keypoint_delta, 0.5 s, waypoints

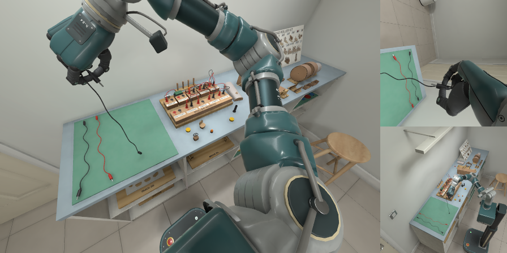R -243 171 291, -48 80 36, -57 2 -82, 1, tips 19 35 106, 20 56 108, 7 45 63, -10 43 56, -22 42 51. Base. Head -36 52. Camera 1396, 0 79 62, 100 0 0

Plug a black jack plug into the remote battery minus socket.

R509575536526489535525490549t500505498i500494496m500500500r500499501l500500500 B500500500 E500500
